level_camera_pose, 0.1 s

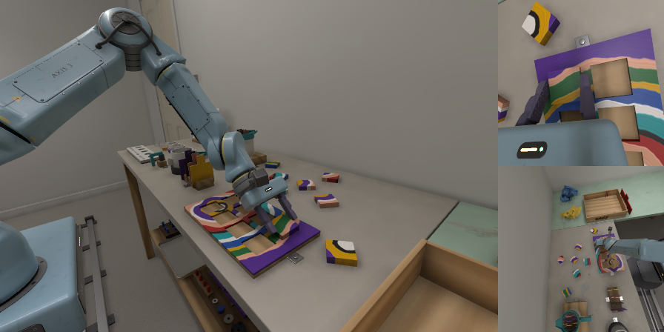R 32 269 400, 46 73 -51, -80 10 -59, 49. Camera 302, -2 32 95, 100 6 0
R508567350546573449420510441049

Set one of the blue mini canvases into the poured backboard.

R508568350546570445420506441043
